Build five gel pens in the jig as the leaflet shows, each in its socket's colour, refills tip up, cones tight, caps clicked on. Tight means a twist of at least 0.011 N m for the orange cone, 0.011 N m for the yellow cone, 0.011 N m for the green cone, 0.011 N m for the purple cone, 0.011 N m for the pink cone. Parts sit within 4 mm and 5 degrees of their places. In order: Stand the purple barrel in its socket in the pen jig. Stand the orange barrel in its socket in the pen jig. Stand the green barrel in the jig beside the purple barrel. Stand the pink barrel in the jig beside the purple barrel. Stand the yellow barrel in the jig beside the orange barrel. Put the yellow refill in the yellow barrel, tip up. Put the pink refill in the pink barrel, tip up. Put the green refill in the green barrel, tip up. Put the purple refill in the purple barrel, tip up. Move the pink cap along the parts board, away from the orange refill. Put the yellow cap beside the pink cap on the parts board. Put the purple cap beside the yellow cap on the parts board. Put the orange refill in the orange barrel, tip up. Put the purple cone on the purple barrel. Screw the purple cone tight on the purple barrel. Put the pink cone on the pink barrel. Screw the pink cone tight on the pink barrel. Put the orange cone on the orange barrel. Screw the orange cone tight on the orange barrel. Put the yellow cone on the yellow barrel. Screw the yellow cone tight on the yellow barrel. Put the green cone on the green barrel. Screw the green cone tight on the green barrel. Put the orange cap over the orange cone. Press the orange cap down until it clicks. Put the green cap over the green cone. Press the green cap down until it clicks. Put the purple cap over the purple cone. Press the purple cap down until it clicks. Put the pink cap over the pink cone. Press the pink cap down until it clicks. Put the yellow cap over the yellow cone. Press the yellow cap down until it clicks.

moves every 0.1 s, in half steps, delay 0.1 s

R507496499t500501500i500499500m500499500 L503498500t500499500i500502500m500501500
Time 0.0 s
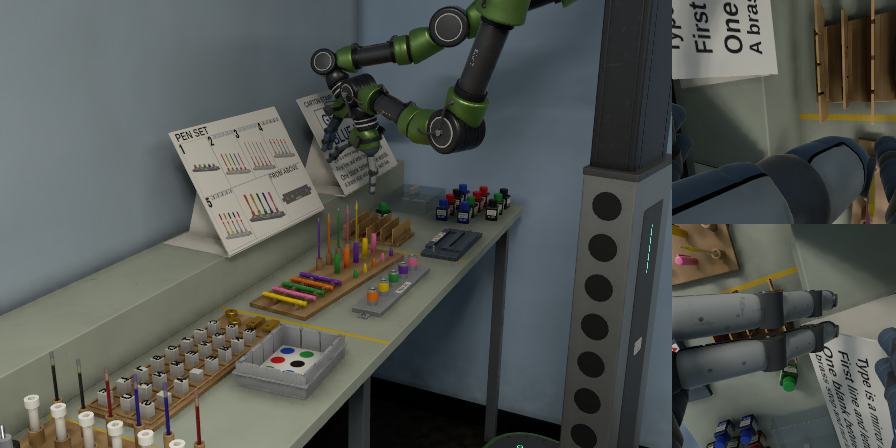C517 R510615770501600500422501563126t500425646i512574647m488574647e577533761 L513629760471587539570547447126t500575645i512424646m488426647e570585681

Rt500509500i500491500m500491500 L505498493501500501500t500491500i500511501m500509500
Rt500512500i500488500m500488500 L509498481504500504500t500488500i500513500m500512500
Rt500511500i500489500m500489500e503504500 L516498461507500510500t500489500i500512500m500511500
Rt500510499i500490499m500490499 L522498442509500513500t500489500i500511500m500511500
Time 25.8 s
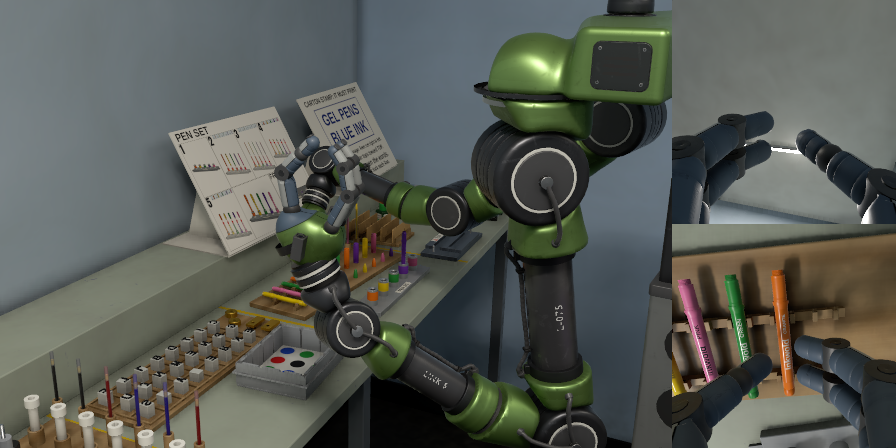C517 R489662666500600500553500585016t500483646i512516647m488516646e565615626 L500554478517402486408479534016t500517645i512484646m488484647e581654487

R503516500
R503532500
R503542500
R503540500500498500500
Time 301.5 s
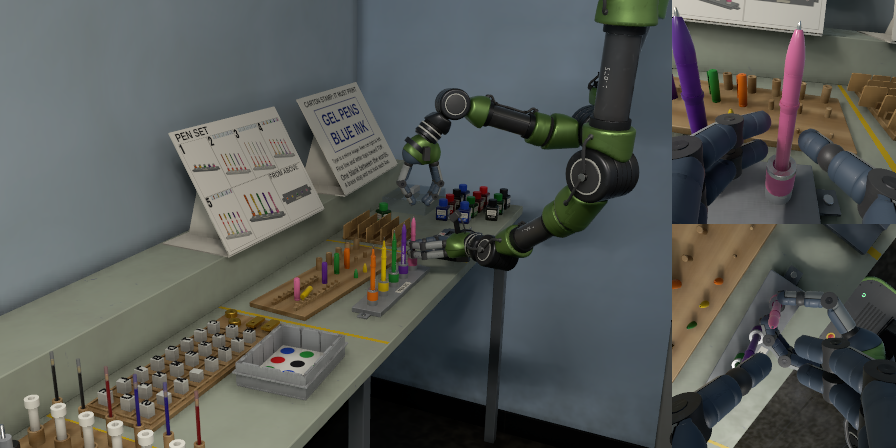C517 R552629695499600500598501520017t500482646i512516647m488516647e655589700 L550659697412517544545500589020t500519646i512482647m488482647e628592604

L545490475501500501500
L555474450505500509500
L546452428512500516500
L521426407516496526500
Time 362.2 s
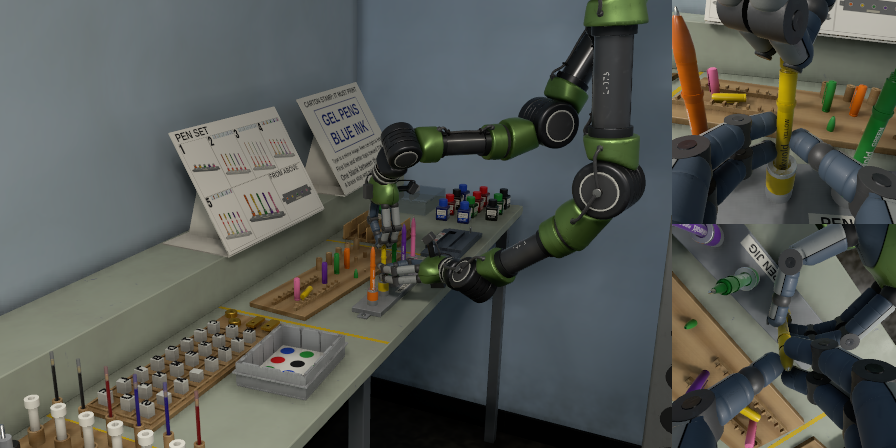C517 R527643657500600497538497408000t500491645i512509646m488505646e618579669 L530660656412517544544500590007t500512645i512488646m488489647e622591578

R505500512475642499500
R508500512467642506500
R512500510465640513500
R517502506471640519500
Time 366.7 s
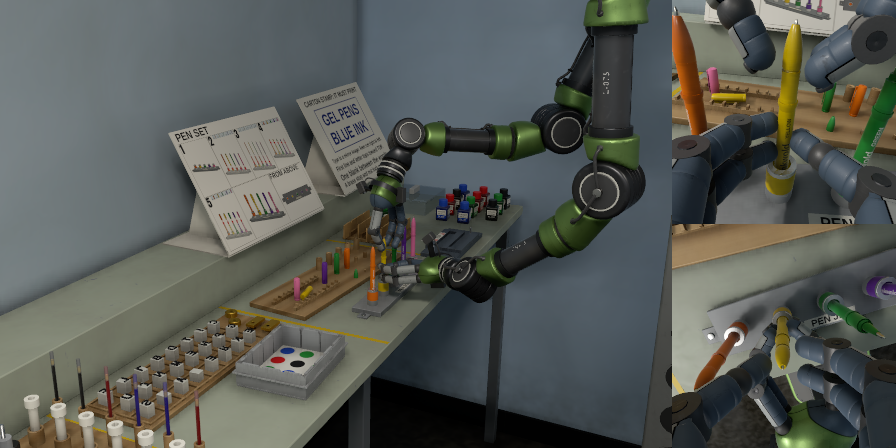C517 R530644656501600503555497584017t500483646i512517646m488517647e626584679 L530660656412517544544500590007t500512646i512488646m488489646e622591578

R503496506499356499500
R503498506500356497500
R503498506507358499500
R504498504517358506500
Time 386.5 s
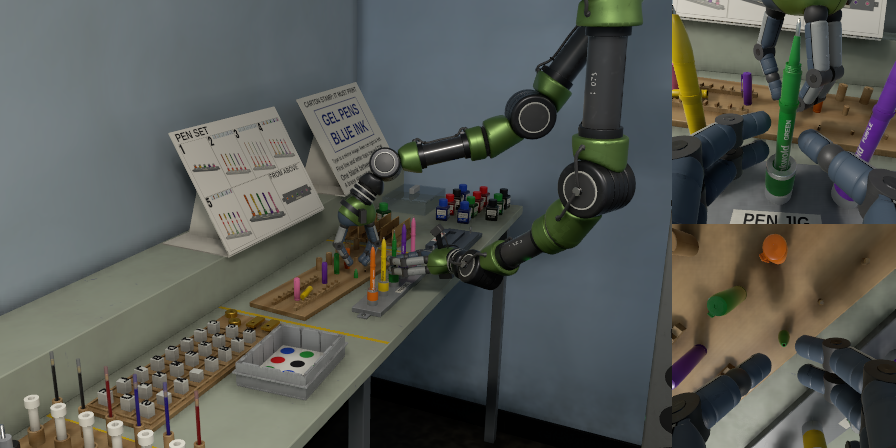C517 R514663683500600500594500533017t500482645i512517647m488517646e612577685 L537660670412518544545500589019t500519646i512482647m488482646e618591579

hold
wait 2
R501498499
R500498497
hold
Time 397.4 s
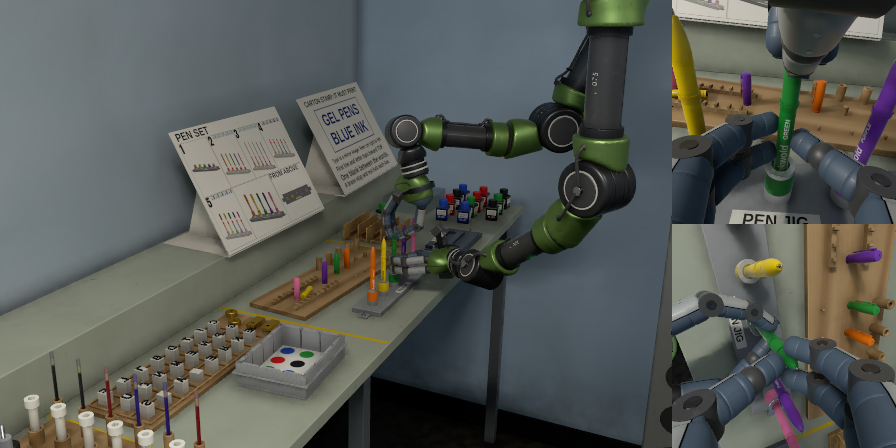C517 R537643671474595517422469555000t500492645i512508647m488505645e625584679 L537660670412518544545500589007t500513646i512488647m488488646e617591580

R500498500459638473500
R501498499461640484500
R503498497469642493500
R503500494482644501500
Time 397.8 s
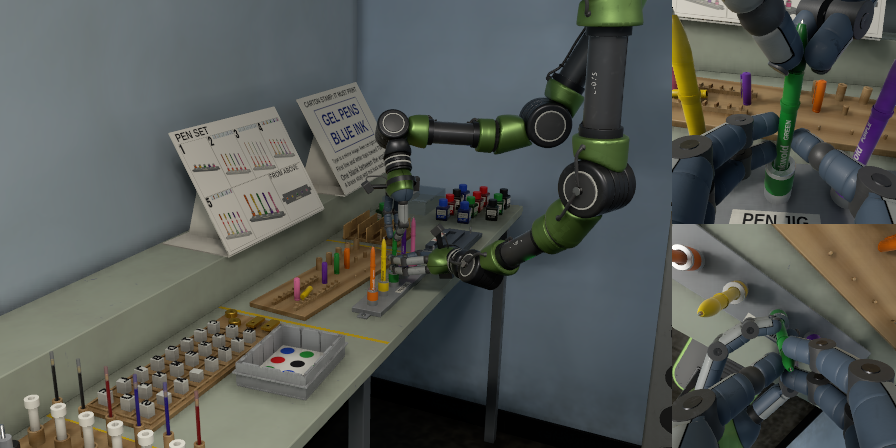C517 R536643670498600506485494599000t500492645i512508647m488505645e620582683 L537660670412518544545500589007t500513646i512489646m488489646e618591579

R502500493491646502500
R499500493496648501500
R499500493497644503500
R497500494498630504500
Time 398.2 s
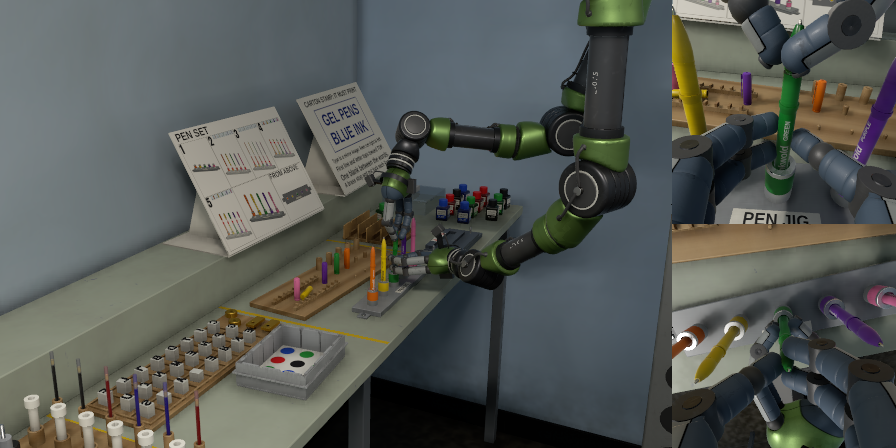C517 R536643670501600501555498583000t500491645i512508647m488505645e632587683 L537660670412518544545500589007t500513646i512489646m488489646e618591579

R499502496498608504500
R500502497498572504500
hold
hold
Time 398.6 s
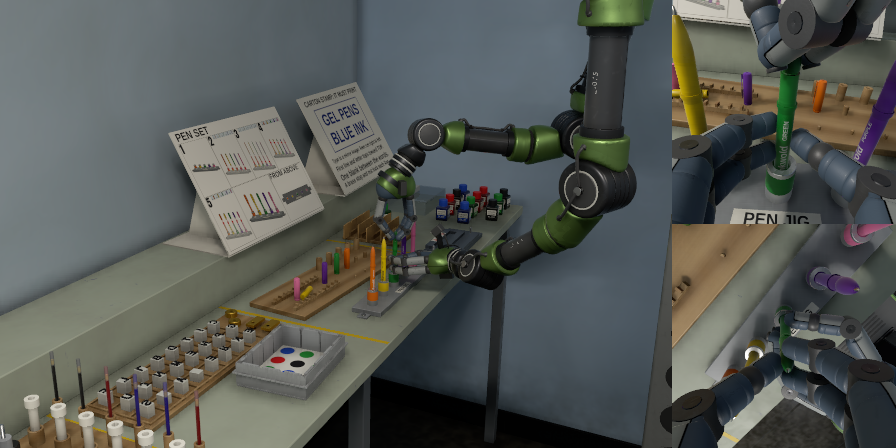C517 R535643669500600500595500532000t500491645i512507647m488505645e638588681 L537660670412518544545500589007t500512646i512488646m488488646e618591579

hold
hold
hold
R504500499t500500499i500499499m500503500
Rt500495500i500505500m500508501
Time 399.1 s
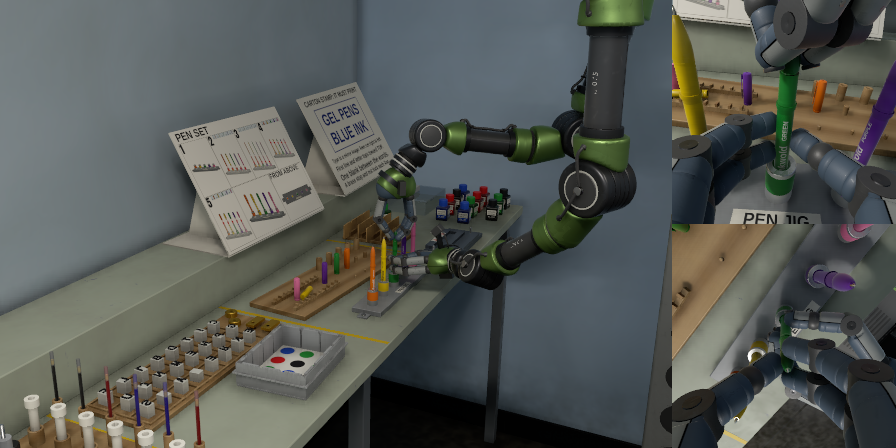C517 R535643669499600500596501527000t500491645i512507647m488505645e639589681 L537660670412518544545500589007t500512646i512488647m488488646e618591579

Rt500492500i500509500m500511501
Rt500492500i500509500
Ri500508500
Ri500503500m500503500
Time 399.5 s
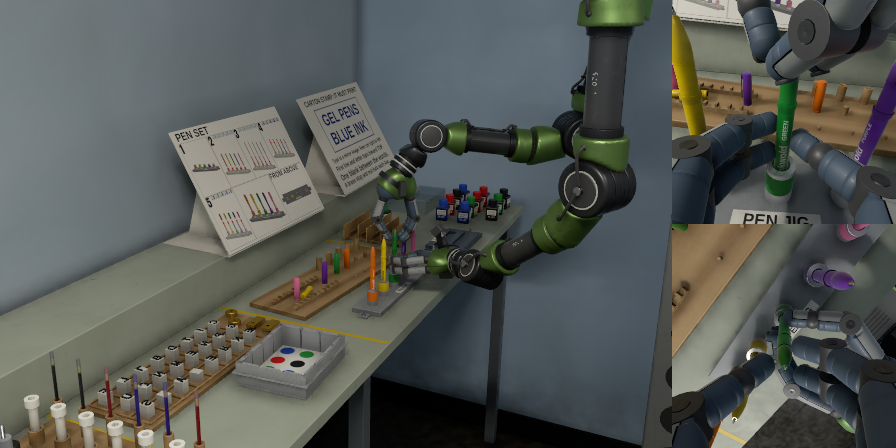C517 R536643669500600500596501527014t500484645i512515646m488515646e639589681 L537660670412518544545500589007t500512646i512488647m488488646e618591579

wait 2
R504502499501496499500
R507504499501486499500
R507504499501460499500
R506500500500432500500
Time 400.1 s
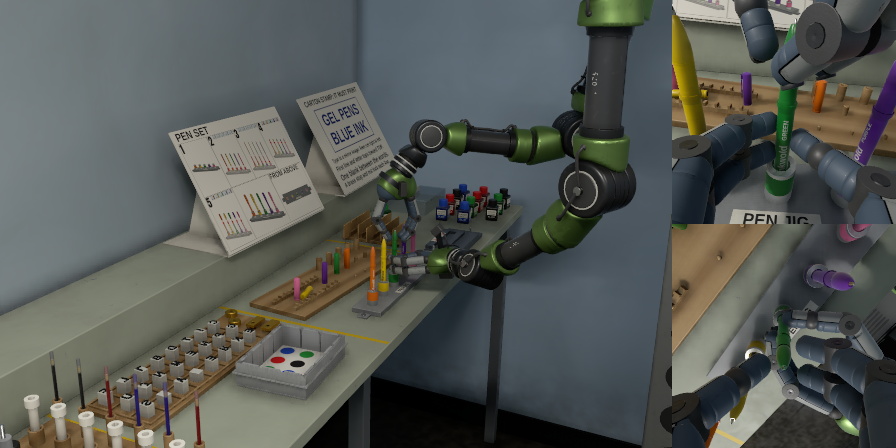C517 R536643669500600500596500529018t500482645i512517646m488517646e639589681 L537660670412518544545500589007t500512646i512488647m488488646e618591579

R504498502499400499500
R506498503499376499500
R504498504497362500500
R504498504499358501500
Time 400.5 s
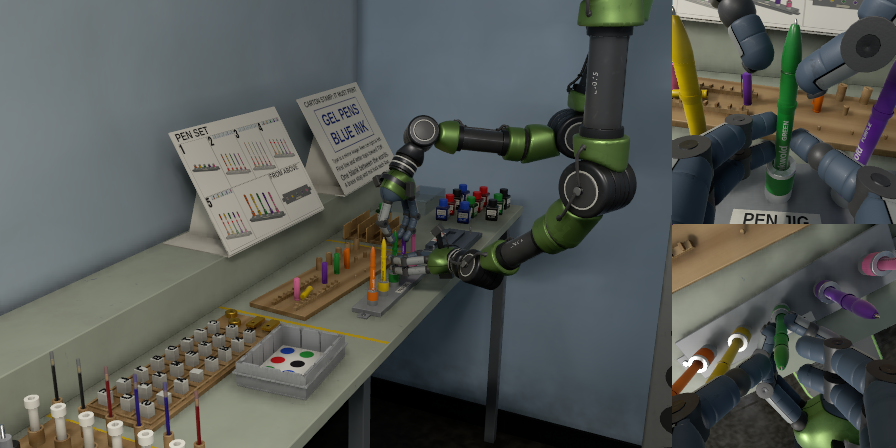C517 R537644669501600501570498571018t500482645i512517646m488517646e635588683 L537660670412518544545500589007t500512646i512488647m488488646e618591579

R504496504504356499500
R504496504513356499500
R504496502524358502500
R506498500531362510500
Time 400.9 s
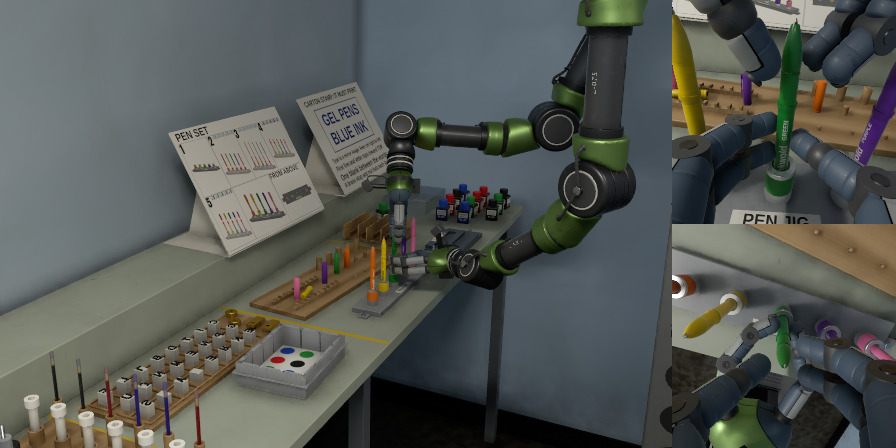C517 R537644670499600504495496600018t500482645i512517646m488517646e624583684 L537660670412518544545500589007t500512646i512488647m488488646e618591579

R507500502535364520500
R507500502534364528500
R507500505526364531500
R505500506517362530500
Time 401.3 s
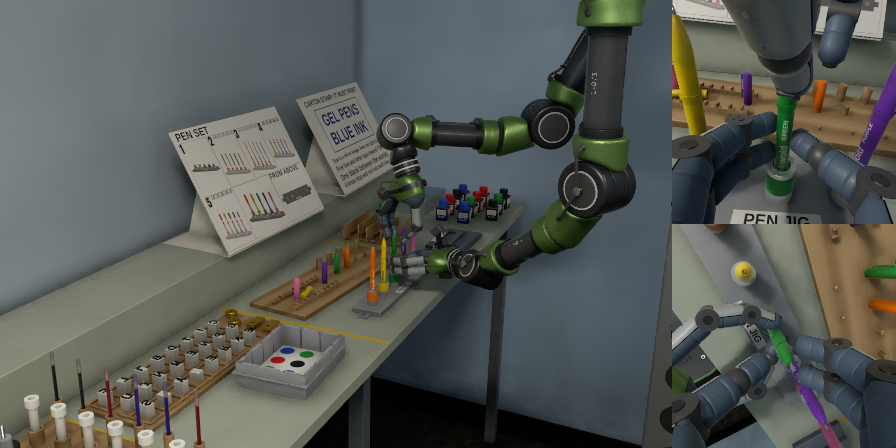C517 R537644671480597515427475563018t500482645i512517646m488517646e622582680 L537660670412518544545500589007t500512646i512488647m488488646e618591579

R501500510508360520500
R497500508504358507500
R493498507505358490500
R489496502511358479500
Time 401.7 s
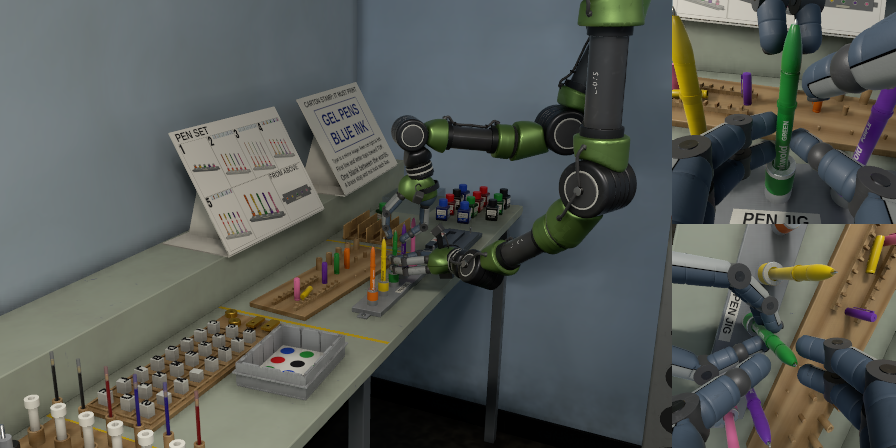C517 R537644672461592496409461490018t500482645i512517646m488517646e629585680 L537660670412518544545500589007t500512646i512488647m488488646e618591579

R489496497521362470500
R490496493531364469500
R493496490538364476500
R498496489540362485500
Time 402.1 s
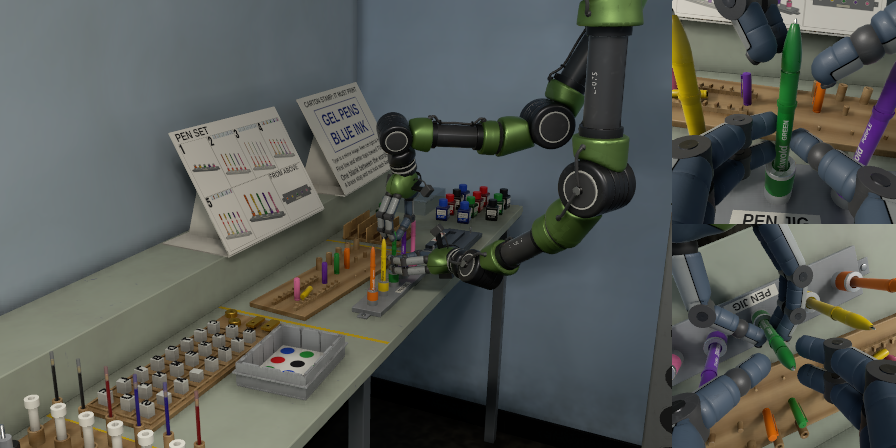C517 R535644672485597482441476423018t500482645i512517646m488517646e619581678 L537660670412518544545500589007t500512646i512488647m488488646e618591579

R500496489534362493500
R503498489525360501500
R505498493514358503500
R506500495507356505500
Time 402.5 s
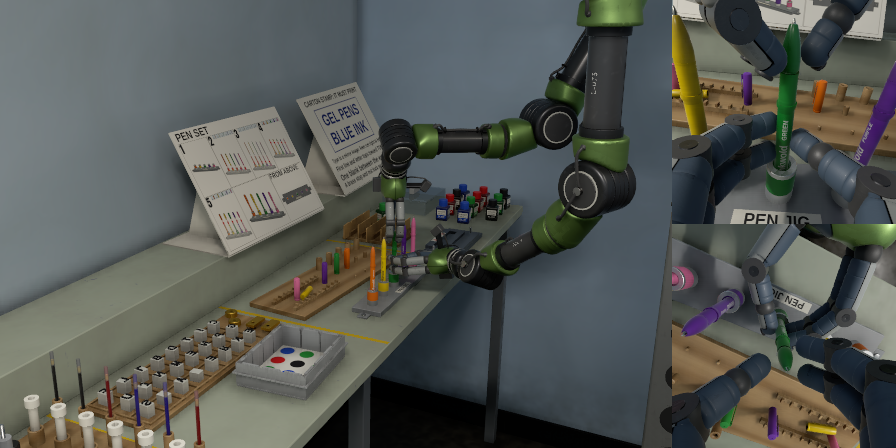C517 R534643670501600497516497401018t500482645i512517646m488517646e621581674 L537660670412518544545500589007t500512646i512488647m488488646e618591579

R507498496503356503500
R507500496500360503500
R507500496497374503500
R507500496497394503500
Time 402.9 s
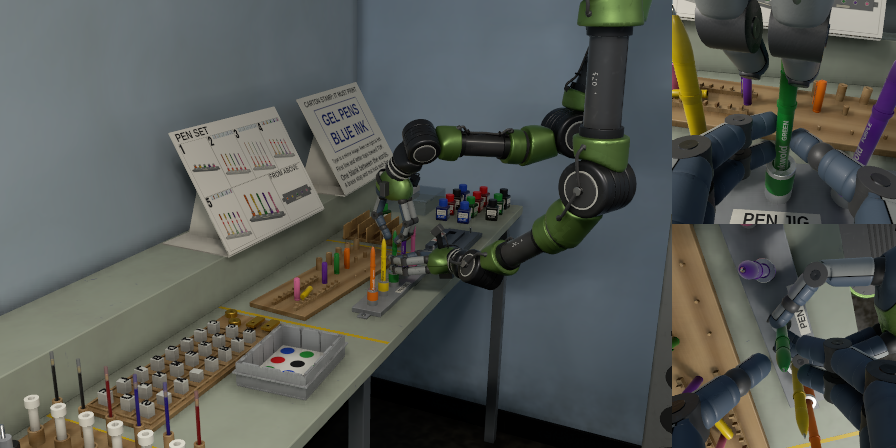C517 R535644669502600501584499446018t500482645i512517646m488517646e633587677 L537660670412518544545500589007t500512646i512488647m488488646e618591579

R506498497497430503500
R504498499498464504500
hold
hold
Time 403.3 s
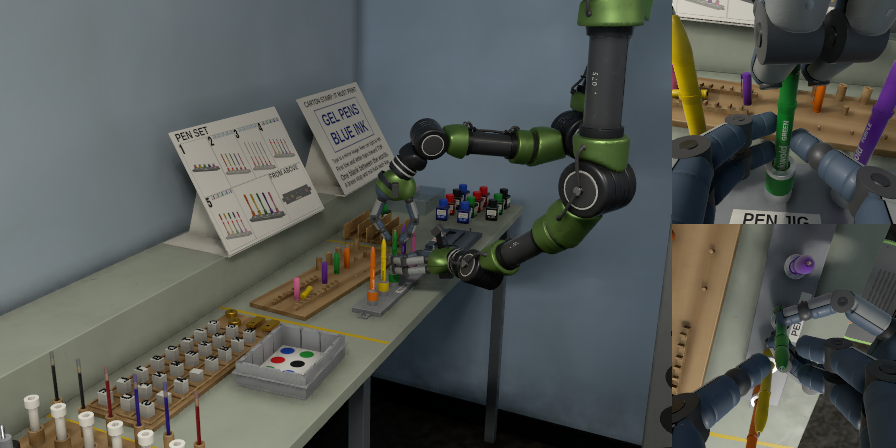C517 R536644669500600501600500491018t500482645i512517646m488517646e639588680 L537660670412518544545500589007t500512646i512488647m488488646e618591579

hold
R500498500499500499500t500503500i500496500m500496500
Rt500504500
Rt500504500i500496500m500496500
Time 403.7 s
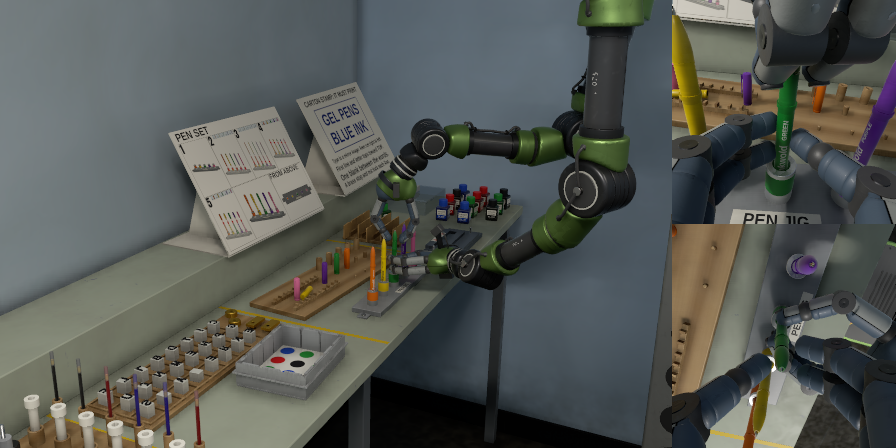C517 R536644669500600500600500492015t500483645i512516646m488515646e639589680 L537660670412518544545500589007t500512646i512488647m488488646e617591579

Rt500504500i500495500m500495500
R501498499t500504500m500495500
Rt500504500i500495500
Rt500504500i500495500m500495500
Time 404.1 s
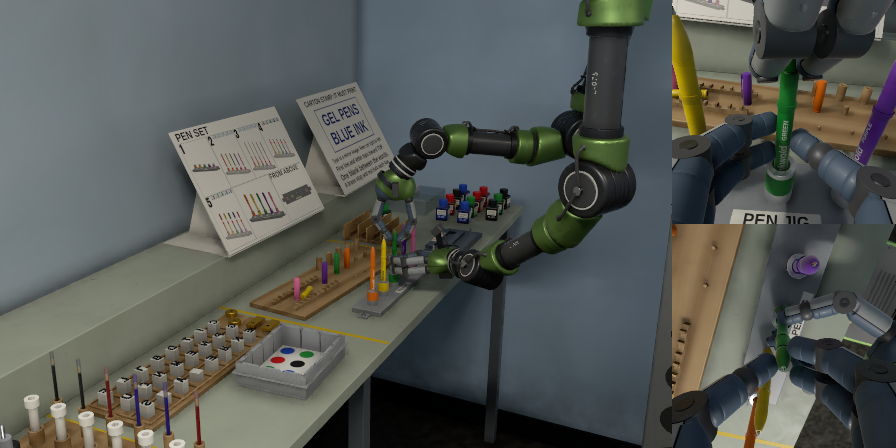C517 R535643669501600500600499492006t500488645i512511647m488510647e638588680 L537660670412518544545500589007t500512646i512488647m488488646e618591579

R503498500500504500500t500499500i500499500m500495500
R500498500500530500500t500501500i500499500m500499500
R497498503500562500500t500504498i500496498m500499499
R496498501500598500500
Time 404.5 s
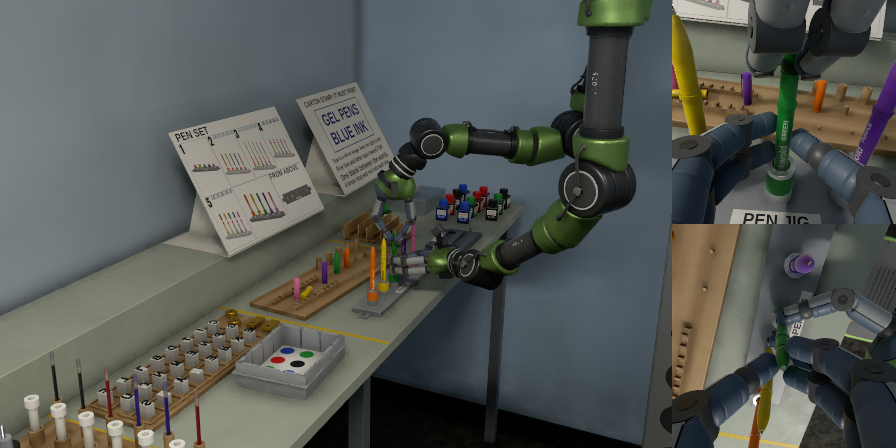C517 R535643669501600500599499484003t500488646i512510647m488506647e638588679 L537660670412518544545500589007t500512646i512488647m488488646e618591579

R494498503500624500500t500505498i500495498m500498499
R496498504501638501500
R497498506503644500500
R498498507497646497500
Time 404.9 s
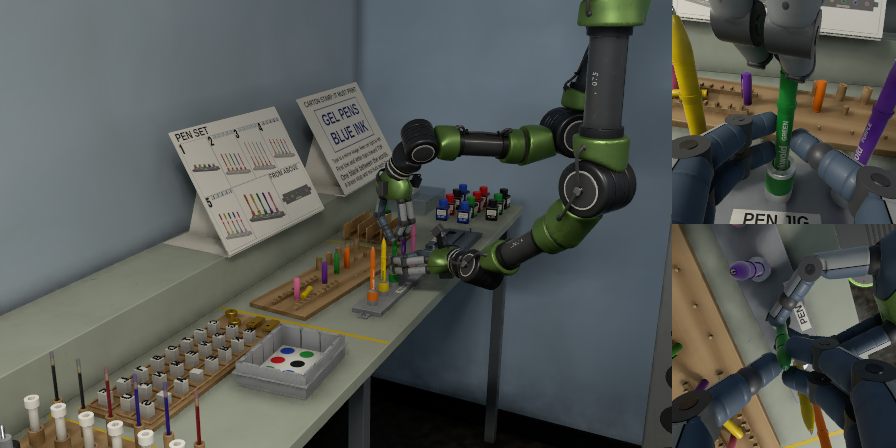C517 R534644669501600498565498424000t500490645i512510647m488505645e631586676 L537660670412518544545500589007t500512646i512488647m488488646e618591579

R500498508490644495500
R502498511479642498500
R507498513469640501500
R512498513461640511500
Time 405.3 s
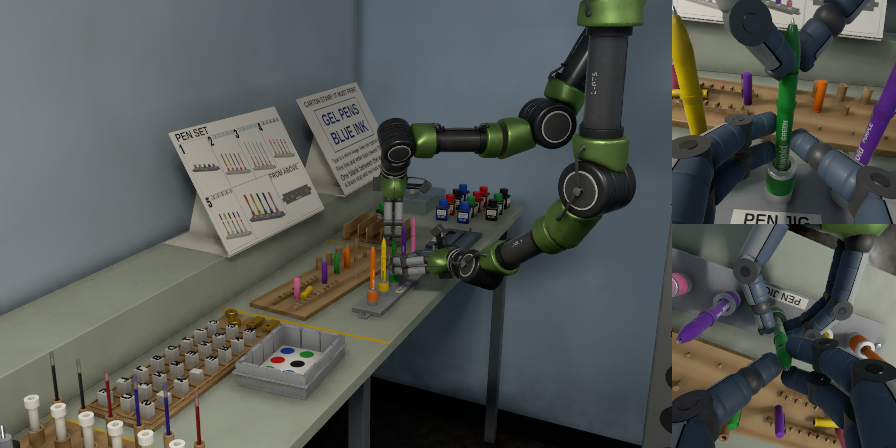C517 R534644671498600491487491401000t500490645i512510647m488504645e619580674 L537660670412518544545500589007t500512646i512488647m488488646e617591579

R515500511461638520500
R520500507468638527500
R518500502476638527500
R516500496488642519500
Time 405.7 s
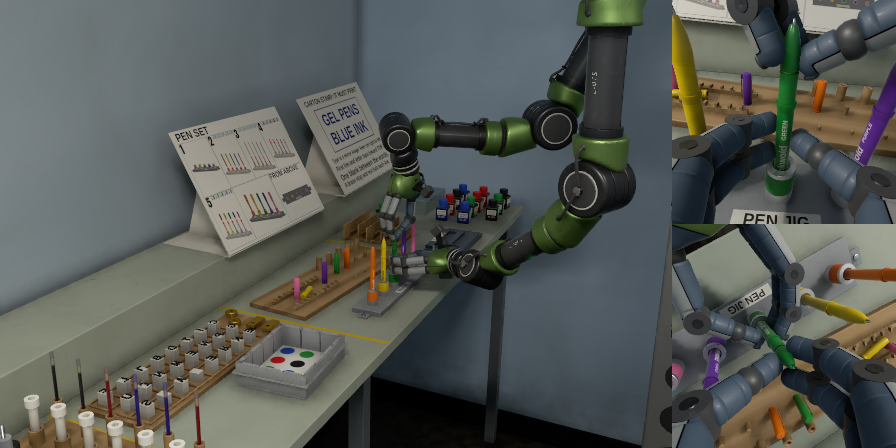C517 R535644672473595482424467444000t500491645i512510647m488504645e622582679 L537660670412518544545500589007t500512646i512488647m488488646e618591579

R512500492494644508500
R506498492498644491500
R503498492494642479500t500502500i500493497
R500496494484640468500
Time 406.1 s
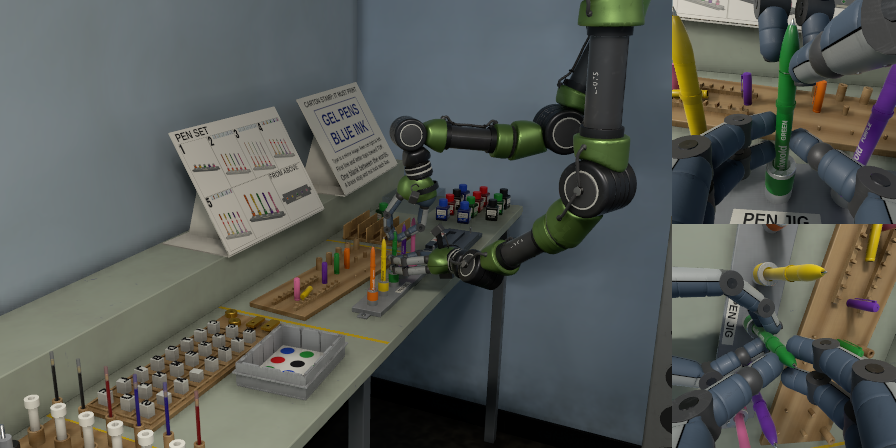C517 R537644671464593507409463519000t500491644i512510647m488504645e628585680 L537660670412518544545500589007t500512646i512488647m488488646e618591579

R499496496476638465500
R499496499467636467500
R501496499464636476500
R504498499468640486500
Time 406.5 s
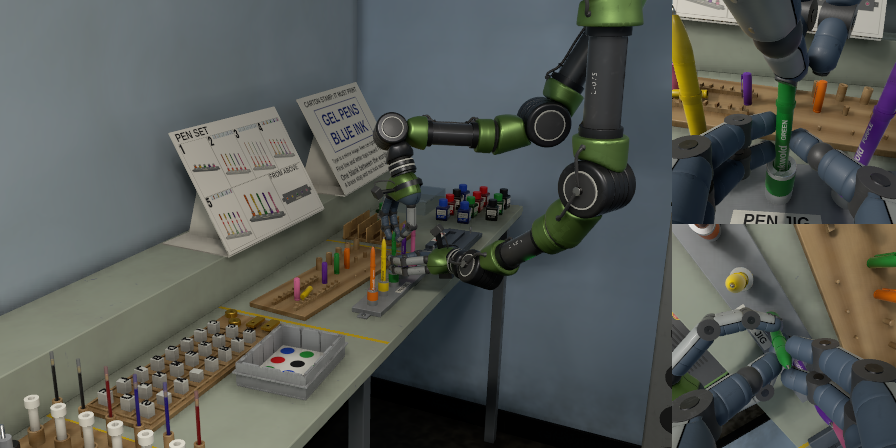C517 R536644670492599512448485584000t500490645i512510647m488504645e619581681 L537660670412518544545500589007t500512646i512488647m488488646e617591579

R503498497475642493500
R503498494484644501500
R499498493491644502500
R499498493499644501500
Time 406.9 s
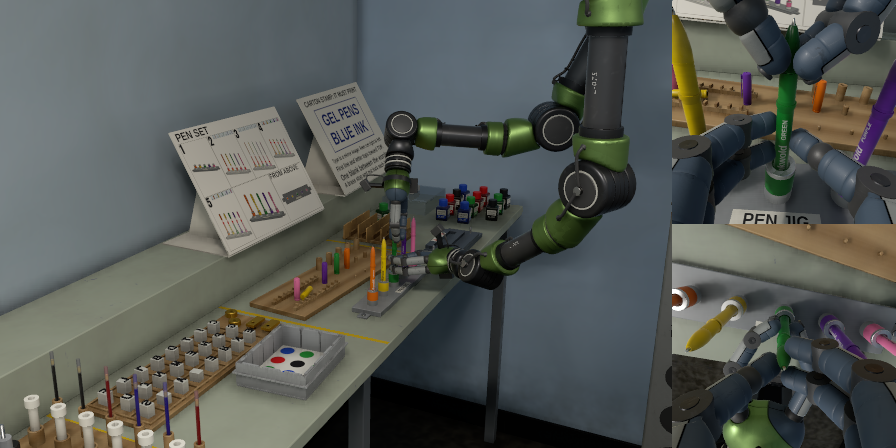C517 R537644670501600501527499596000t500490646i512509647m488504645e625584684 L537660670412518544545500589007t500512646i512488647m488488646e618591579

R497498494500642503500
R497500497503628503500
R499500499501608504500
R499500499501570504500
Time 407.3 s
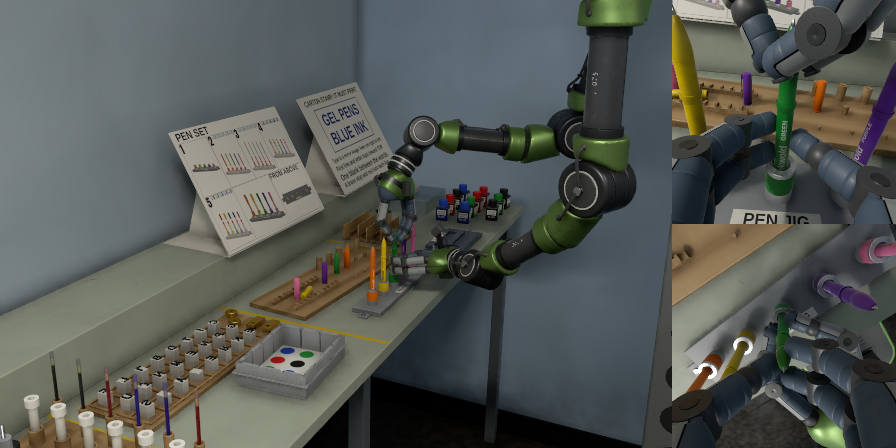C517 R536644669502600499588499548000t500490646i512509647m488504645e636588682 L537660670412518544545500589007t500512646i512488647m488488646e618591579

hold
hold
hold
Rt500504498i500495498
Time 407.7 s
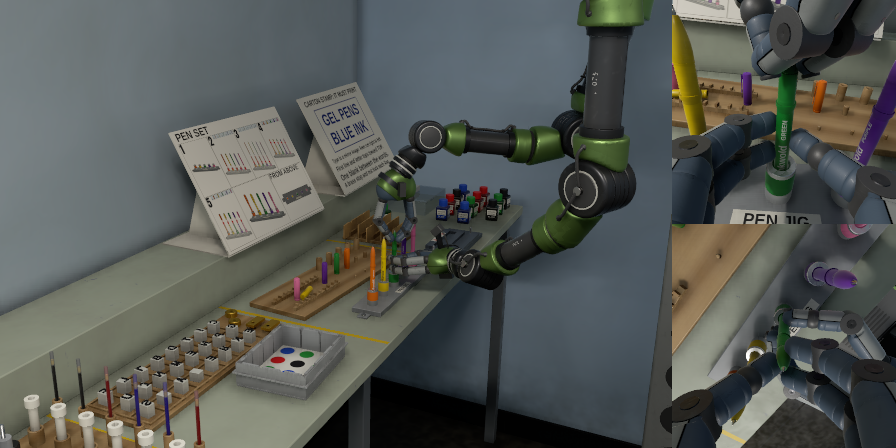C517 R536644669500600499596500527000t500490646i512509647m488504645e639589681 L537660670412518544545500589007t500512646i512488647m488488646e617591579

hold
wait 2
R504500502
hold
hold
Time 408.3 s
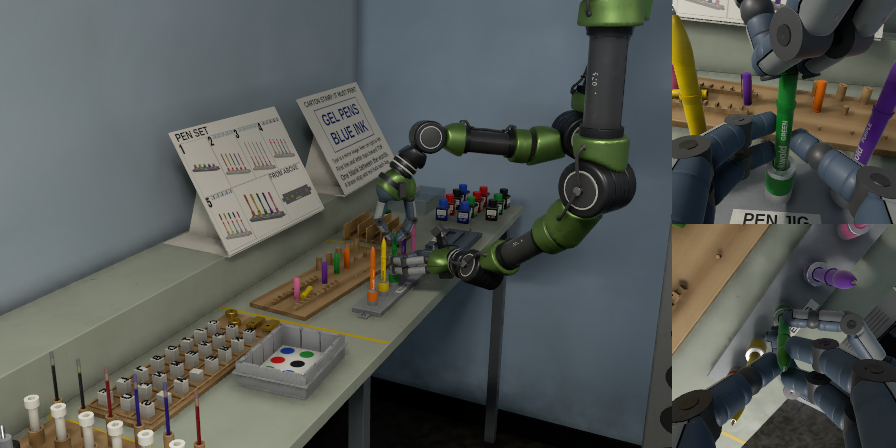C517 R536644669500600499596500527000t500490645i512510647m488504645e639589681 L537660670412518544545500589007t500512646i512488647m488488646e618591579

hold
Rt500502499i500496499
Rt500501500i500499500
Rt500499500i500501500m500501500
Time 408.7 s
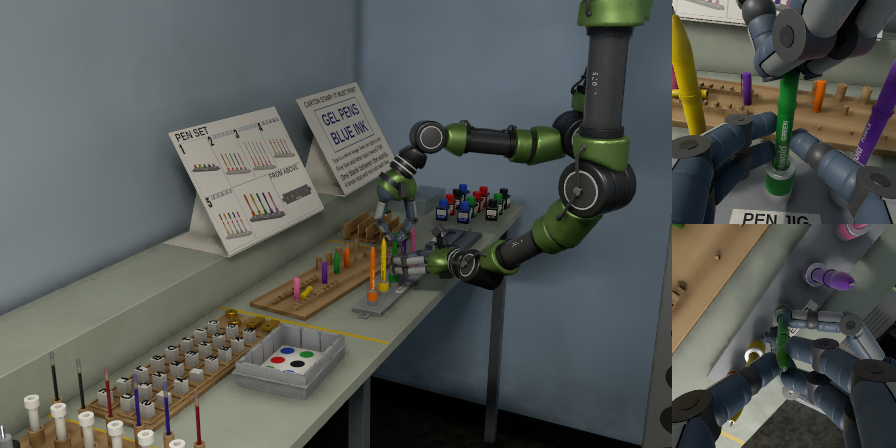C517 R536644669500600499596500527000t500490645i512510647m488504645e639589681 L537660670412518544545500589007t500512646i512488647m488488646e618591579

Rt500498500i500502500m500503500
Rt500497500i500504500m500504500
Rt500496500i500505500m500505500
Rt500494500i500505500m500509501
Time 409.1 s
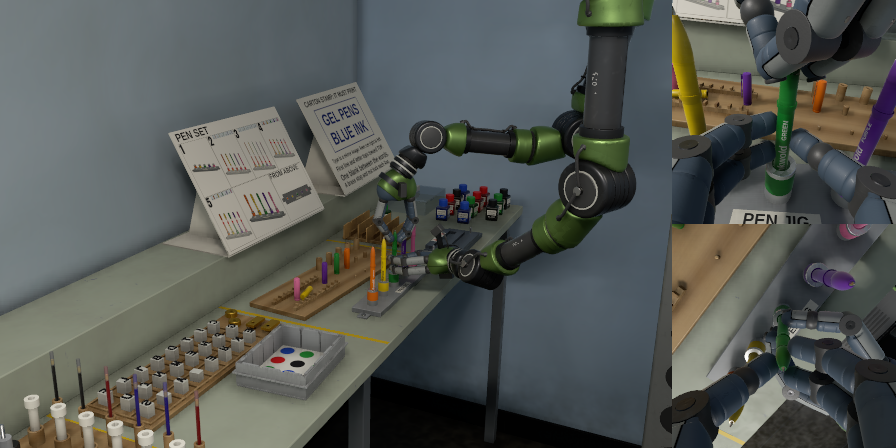C517 R536644669500600499596500527005t500487645i512512647m488507645e639589681 L537660670412518544545500589007t500512646i512488647m488488646e618591579

Rt500496500m500508501
hold
Rm500503501
Rm500502500
R501498499501494499500
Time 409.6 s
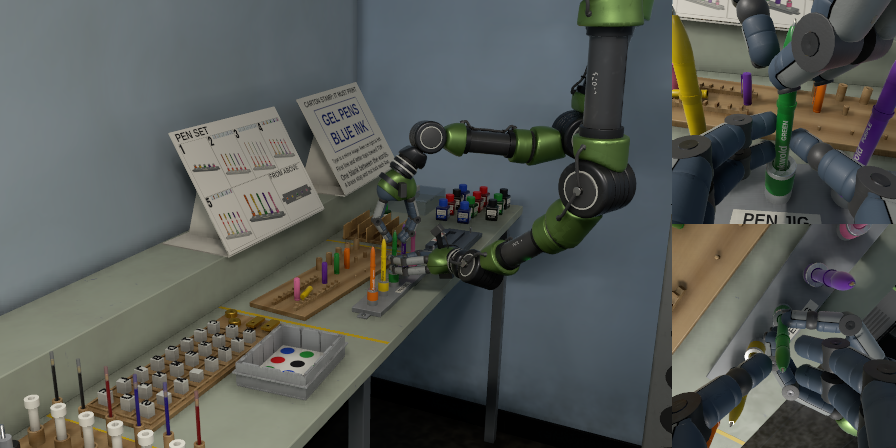C517 R536644669500600499596500527016t500483645i512516647m488515646e639589681 L537660670412518544545500589007t500512646i512488647m488488646e618591579

R501498499501486499500m500501500
R501498499501460499500
R503498500500432500500
R504498502500398500500
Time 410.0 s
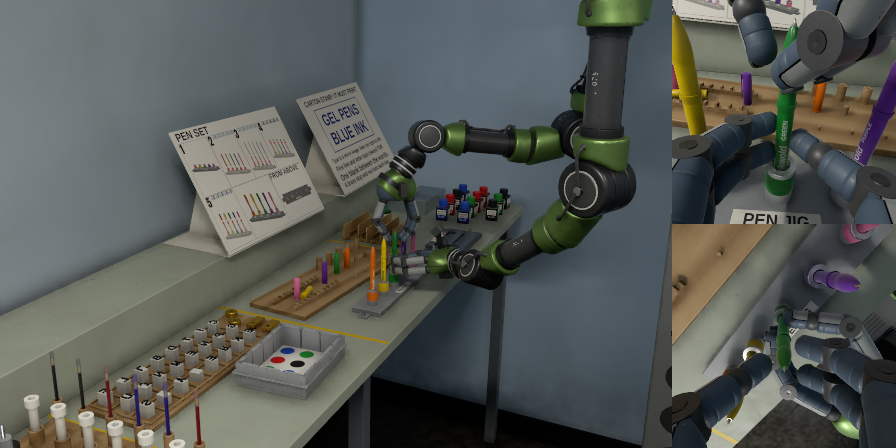C517 R536644669501600500594499535017t500483645i512516647m488516646e638588681 L537660670412518544545500589007t500512646i512488647m488488646e618591579

R506496503499376501500
R504496504499360501500
R505498506500356500500
R504498504504354499500
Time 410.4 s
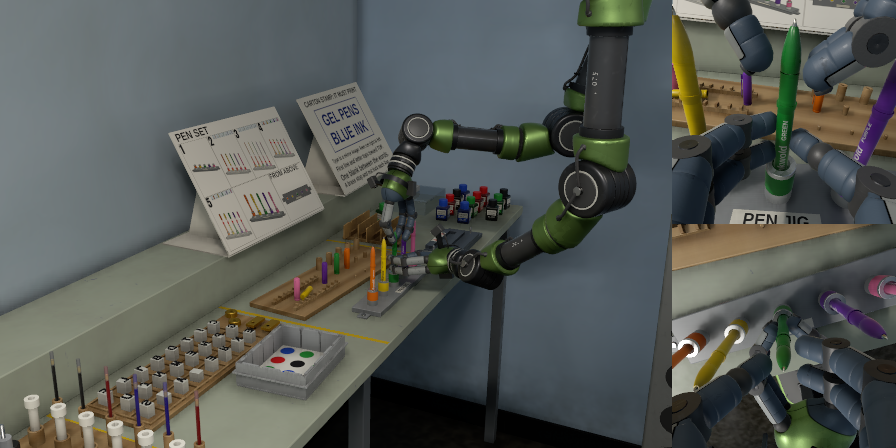C517 R537644669501600501553499585017t500483645i512516647m488516646e632587683 L537660670412518544545500589007t500512646i512488647m488488646e618591579

R503498503513356499500
R504498502524356502500
R506498500532360511500
R507498502536362521500
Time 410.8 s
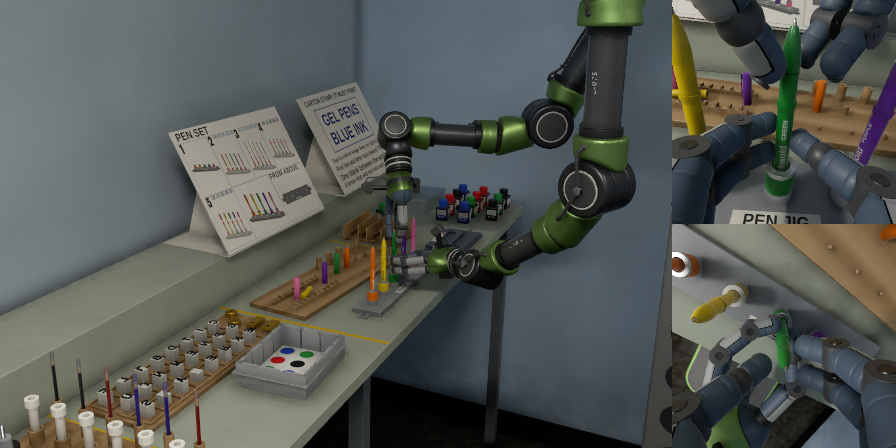C517 R537644670496600507472492596017t500483645i512516647m488516646e620582683 L537660670412518544545500589007t500512646i512488647m488488646e618591579

R508500503533362530500
R508500506524360532500
R507500507516360529500
R500500508508358517500
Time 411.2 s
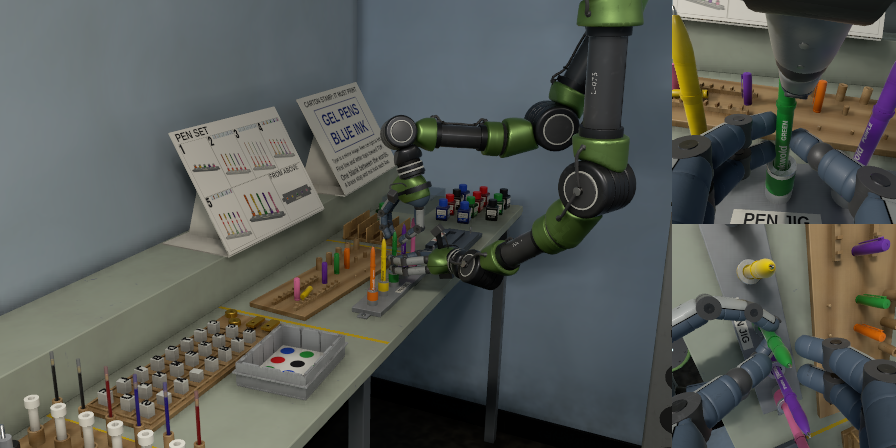C517 R537644671471595513416468544017t500483645i512516647m488517646e624583680 L537660670412518544545500589007t500512646i512488647m488488646e618591579

R495500507504356504500
R491498505505356487500
R489498502511358476500
R489496497524360470500
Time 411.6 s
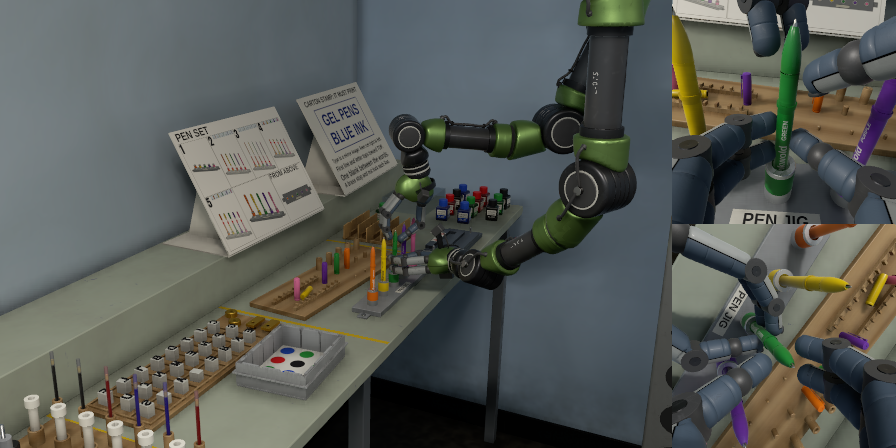C517 R536644672465593487413463467017t500483645i512516647m488517646e626584680 L537660670412518544545500589007t500512646i512488647m488488646e618591579

R490496493534362472500
R495494488541362479500
R498496489540362488500
R502498487533360494500
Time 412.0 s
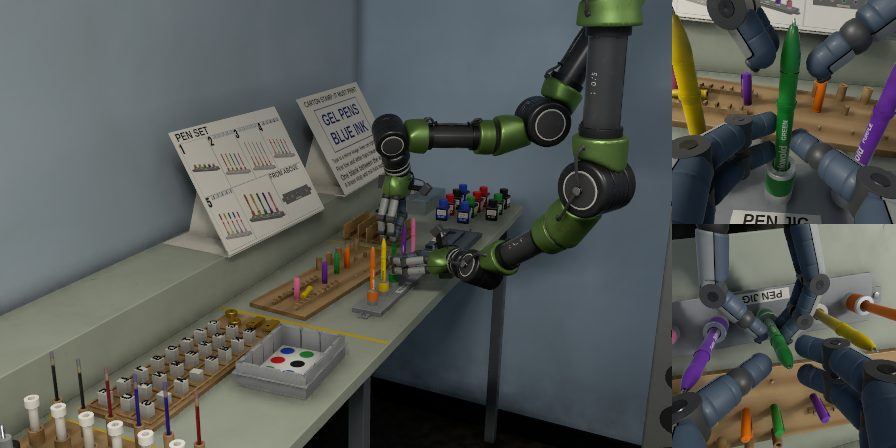C517 R534644671493599485462484409017t500483645i512516647m488517646e617580676 L537660670412518544545500589007t500512646i512488647m488488646e618591579

R503498489523358501500
R506498492511356503500
R506500495504358504500
R507500496501370504500
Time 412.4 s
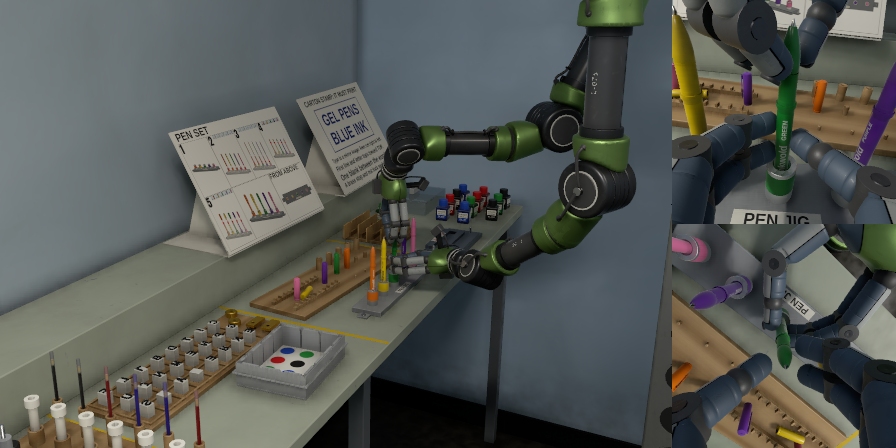C517 R534644670502600499542498409017t500483645i512516647m488517646e625583674 L537660670412518544545500589007t500512646i512488647m488488646e618591579

R507500496500392503500
R506498497500430503500
hold
R501500499499488501500
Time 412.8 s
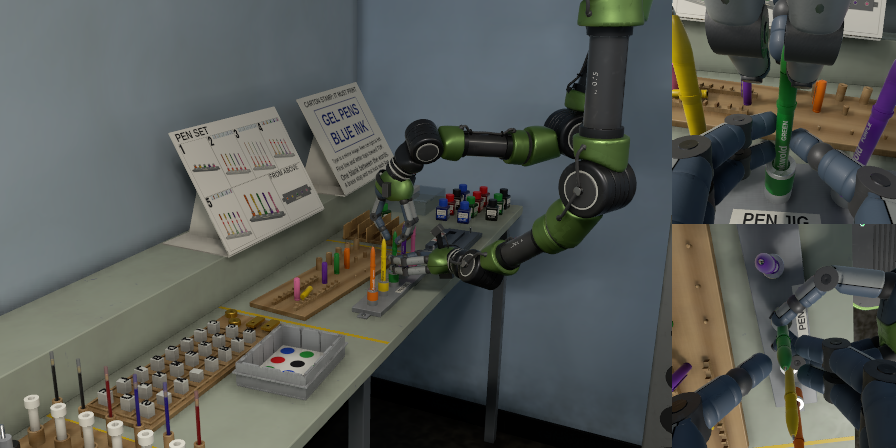C517 R535644669501600501589499454017t500483645i512516647m488517646e635587677 L537660670412518544545500589007t500512646i512488647m488488646e618591579

hold
hold
hold
R504498499499500501500t500505500i500494500m500495500
